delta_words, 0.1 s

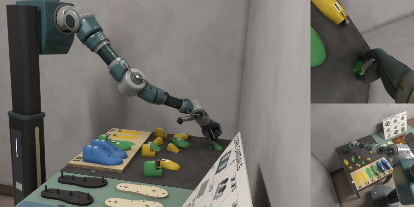R 301 493 1403, 40 90 -17, 39 0 92, 42, tips 15 18 125, 24 76 125, 6 74 125, -10 40 66, -21 39 60. Base. Camera 511, 1 21 98, 100 -4 0

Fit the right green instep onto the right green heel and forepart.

R down 1 tipaway 0 open 1t500501500i500498500m500499500r501500500l501500500 B500500500
